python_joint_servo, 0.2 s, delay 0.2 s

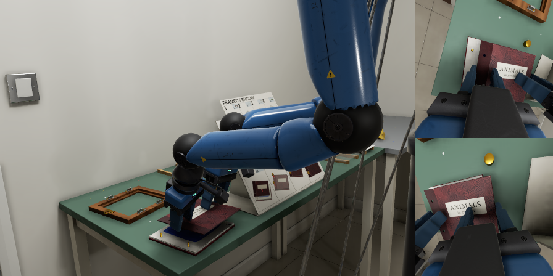R joints -39 -2 87 -3 -68 41, 402 32 57, 26 15 -95, -1 -99 -16, 52. L joints 0 -17 100 16 -60 -2, 404 163 58, 39 -23 -89, -1 -97 25, 34. Torso joints 830. Base. Camera -123 747 433, 58 -78 -21, -81 -59 -5
right.servo_j([-0.681, -0.031, 1.526, -0.052, -1.191, 0.724])
right.gripper.move(0.052)
left.servo_j([-0.003, -0.302, 1.738, 0.271, -1.040, -0.044])
left.gripper.move(0.034)
torso.move(0.830)
base.move(0.000, 0.000, 0.000)

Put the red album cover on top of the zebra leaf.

right.servo_j([-0.687, -0.021, 1.510, -0.042, -1.176, 0.727])
right.gripper.move(0.050)
left.servo_j([0.012, -0.297, 1.724, 0.291, -1.038, -0.066])
left.gripper.move(0.033)
